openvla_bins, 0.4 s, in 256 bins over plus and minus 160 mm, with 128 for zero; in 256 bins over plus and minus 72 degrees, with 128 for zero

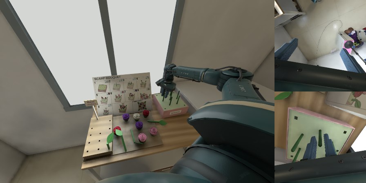R 203 29 725, 0 80 60, -68 -44 58, 20. L -413 241 71, 1 80 60, -44 55 -71, 110. Base. Head -36 37. Camera 594, 0 -80 -60

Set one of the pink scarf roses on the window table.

128 97 104 128 128 128 46 128 128 128 128 128 128 255 128 128 128 128 128
